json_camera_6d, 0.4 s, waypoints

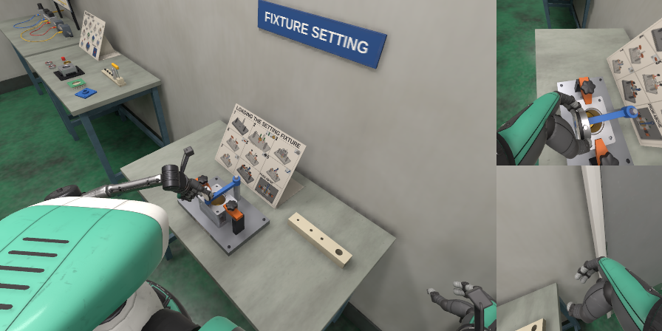R 428 271 619, -10 -5 99, 99 -9 9, 44, tips 15 17 124, 24 76 125, 7 77 125, -10 40 66, -21 39 59. L -156 100 1047, 69 43 59, 63 6 -78, 48, tips 15 -15 124, 24 -77 126, 7 -79 124, -10 -43 56, -22 -42 51. Base. Camera 963, 0 -73 -68
{"right": {"position": [0.428, 0.271, 0.619], "rotation": [-0.088, -0.995, -0.056, 0.991, -0.093, 0.095], "gripper": 0.044, "thumb": [0.015, 0.017, 0.124], "index": [0.024, 0.076, 0.125], "middle": [0.007, 0.077, 0.125], "ring": [-0.010, 0.040, 0.066], "little": [-0.021, 0.039, 0.059]}, "left": {"position": [-0.156, 0.100, 1.047], "rotation": [0.371, -0.901, 0.226, 0.626, 0.063, -0.777], "gripper": 0.048, "thumb": [0.015, -0.015, 0.124], "index": [0.024, -0.077, 0.126], "middle": [0.007, -0.079, 0.124], "ring": [-0.010, -0.043, 0.056], "little": [-0.022, -0.042, 0.051]}, "base": [0.000, 0.000, 0.000]}

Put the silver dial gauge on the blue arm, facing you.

{"right": {"position": [0.429, 0.272, 0.619], "rotation": [-0.091, -0.994, -0.059, 0.991, -0.096, 0.091], "gripper": 0.045, "thumb": [0.015, 0.018, 0.124], "index": [0.024, 0.076, 0.126], "middle": [0.006, 0.076, 0.125], "ring": [-0.010, 0.040, 0.066], "little": [-0.021, 0.039, 0.059]}, "left": {"position": [-0.156, 0.100, 1.047], "rotation": [0.371, -0.901, 0.225, 0.626, 0.064, -0.777], "gripper": 0.047, "thumb": [0.014, -0.014, 0.124], "index": [0.024, -0.077, 0.126], "middle": [0.007, -0.080, 0.124], "ring": [-0.010, -0.043, 0.056], "little": [-0.021, -0.041, 0.051]}, "base": [0.000, 0.000, 0.000]}
